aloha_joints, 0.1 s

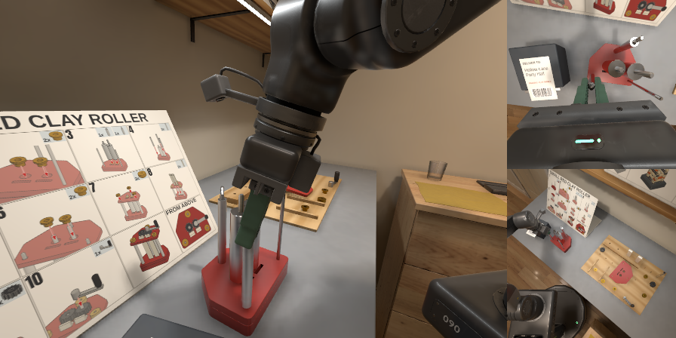R joints 0 24 101 -10 42 33, 512 -90 142, 23 -11 -97, -44 -90 0, 12. Torso joints 424. Base. Camera 561 150 291, -20 -94 -28, -98 19 4
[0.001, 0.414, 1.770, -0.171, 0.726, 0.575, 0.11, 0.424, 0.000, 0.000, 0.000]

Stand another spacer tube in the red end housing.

[0.004, 0.421, 1.772, -0.171, 0.717, 0.574, 0.20, 0.424, 0.000, 0.000, 0.000]
